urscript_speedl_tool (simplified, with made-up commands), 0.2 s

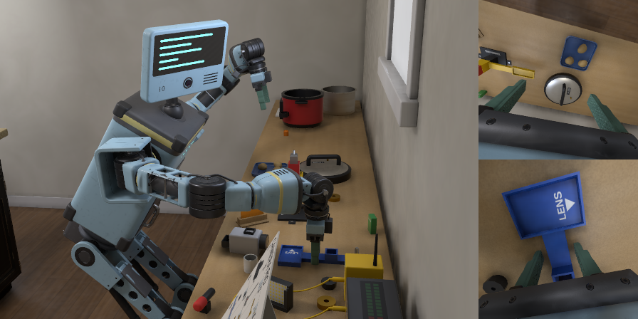R 195 776 1366, 0 100 0, 19 0 98, 55. L 84 483 2014, 21 98 -4, 16 1 99, 110. Base. Camera 792, -1 33 94, 100 3 0

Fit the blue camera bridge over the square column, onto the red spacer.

right: speedl(in_tool([0.003, 0.000, 0.006, 0.00, 0.00, 0.00]), a=5)
right: rq_move(128)
left: speedl(in_tool([0.000, 0.000, 0.000, 0.00, 0.00, 0.00]), a=5)
left: rq_move(0)
set_base([0.000, 0.000, 0.00])
